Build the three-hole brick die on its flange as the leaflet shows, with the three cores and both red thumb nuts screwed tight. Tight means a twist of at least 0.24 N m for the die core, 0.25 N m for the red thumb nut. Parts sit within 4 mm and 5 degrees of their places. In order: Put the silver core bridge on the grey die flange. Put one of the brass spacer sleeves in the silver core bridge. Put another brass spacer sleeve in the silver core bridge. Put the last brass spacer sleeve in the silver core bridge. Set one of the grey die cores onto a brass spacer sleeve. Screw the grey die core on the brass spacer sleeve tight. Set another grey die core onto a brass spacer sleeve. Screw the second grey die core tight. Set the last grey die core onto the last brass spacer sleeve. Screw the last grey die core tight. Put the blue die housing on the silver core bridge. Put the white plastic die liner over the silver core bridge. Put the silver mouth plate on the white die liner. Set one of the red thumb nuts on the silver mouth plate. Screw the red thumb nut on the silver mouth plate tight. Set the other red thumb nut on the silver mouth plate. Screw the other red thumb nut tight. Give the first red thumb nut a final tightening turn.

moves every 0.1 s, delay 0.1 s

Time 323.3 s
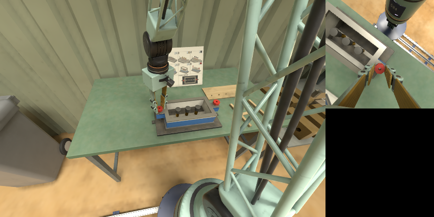C548 R496627366500600500422500438050e526448303 E489548

R500500500500483500500
R500500500500468500500
R500500500500461500500
R500500500500460500500
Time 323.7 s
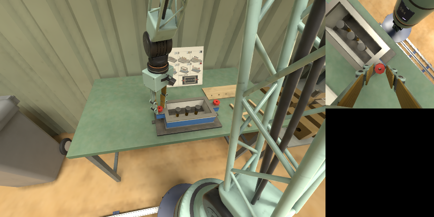C548 R496627366500600500446500416050e526448303 E489548

R500500500500460500500
R500500500500460500500
R500500500500460500500
R500500500500460500500
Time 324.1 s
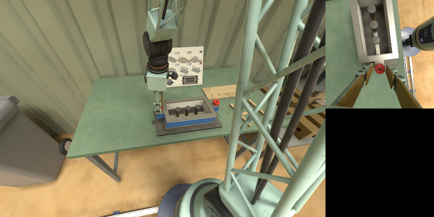C548 R496627366500600500503500400050e526448303 E489548

R500500500500460500500
R500500500500460500500
R500500500500471500500
R500500500500486500475
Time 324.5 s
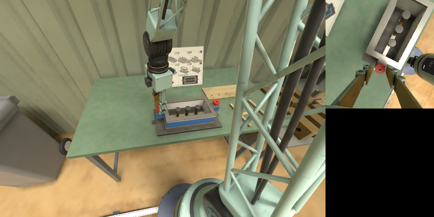C548 R496627366500600500558500418050e526448303 E489548

hold
R500500501500501500500
R500500501
hold
